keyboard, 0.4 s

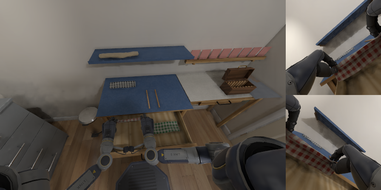R 3 601 307, -8 66 75, -10 -75 65, 0, tips 16 44 122, 23 57 125, 5 56 124, -10 43 56, -22 42 51. L -186 600 289, -7 65 76, 3 76 -65, 0, tips 15 -40 126, 25 -52 126, 7 -53 127, -10 -43 56, -22 -41 51. Base. Head -6 49. Camera 1442, 0 75 66, 100 0 0

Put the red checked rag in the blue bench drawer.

R> a3 f17 w14 k2 L> a3 f18 w12 k3
